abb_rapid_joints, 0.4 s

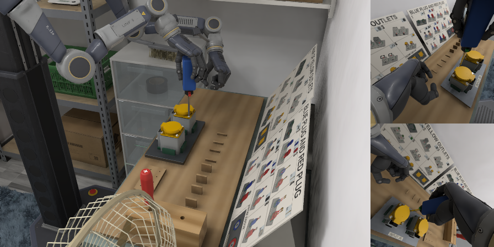R joints -33 36 -24 75 -23 -91 45, 491 85 244, 4 -20 -98, 100 4 3, 39, tips 9 18 124, 21 69 125, 4 75 125, -13 77 121, -28 67 109. L joints 30 31 -18 54 56 -80 -45, 521 207 143, -27 -42 -87, -84 54 0, 6, tips 18 -32 107, 18 -62 108, 6 -44 74, -10 -40 66, -22 -39 59. Torso joints 767. Base. Camera 817 -887 743, -28 78 -55, 95 33 -1
T_ROB_R: MoveAbsJ [-32.6,35.8,-23.8,74.7,-22.8,-90.7,44.8], vmax, fine, tool0;
T_ROB_R: g_MoveTo 38.8;
T_ROB_R: Set_thumb [8.6,17.8,124.3];
T_ROB_R: Set_index [20.8,68.6,124.9];
T_ROB_R: Set_middle [4.3,74.5,125.3];
T_ROB_R: Set_ring [-12.8,76.9,121.4];
T_ROB_R: Set_little [-27.9,67.2,109.0];
T_ROB_L: MoveAbsJ [30.3,31.2,-17.7,54.3,55.6,-80.4,-44.9], vmax, fine, tool0;
T_ROB_L: g_MoveTo 6.4;
T_ROB_L: Set_thumb [17.7,-31.7,106.7];
T_ROB_L: Set_index [18.0,-62.3,107.9];
T_ROB_L: Set_middle [6.2,-43.8,74.0];
T_ROB_L: Set_ring [-9.9,-40.4,66.3];
T_ROB_L: Set_little [-21.7,-39.4,59.1];
Set_torso [767.3];
Set_base [0.0,0.0,0.0];

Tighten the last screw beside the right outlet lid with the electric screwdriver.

T_ROB_R: MoveAbsJ [-28.5,33.4,-26.3,79.8,-18.6,-87.7,36.6], vmax, fine, tool0;
T_ROB_R: g_MoveTo 23.7;
T_ROB_R: Set_thumb [25.0,41.3,119.3];
T_ROB_R: Set_index [20.1,64.1,123.9];
T_ROB_R: Set_middle [3.7,65.1,123.2];
T_ROB_R: Set_ring [-12.6,72.3,120.9];
T_ROB_L: MoveAbsJ [30.4,31.1,-17.8,54.7,55.5,-80.6,-44.7], vmax, fine, tool0;
T_ROB_L: Set_thumb [17.6,-31.7,106.7];
T_ROB_L: Set_index [18.0,-62.2,107.8];
T_ROB_L: Set_middle [6.1,-44.0,74.2];
T_ROB_L: Set_ring [-9.9,-40.5,66.4];
T_ROB_L: Set_little [-21.7,-39.4,58.7];
Set_torso [766.3];
Set_base [0.0,0.1,0.0];
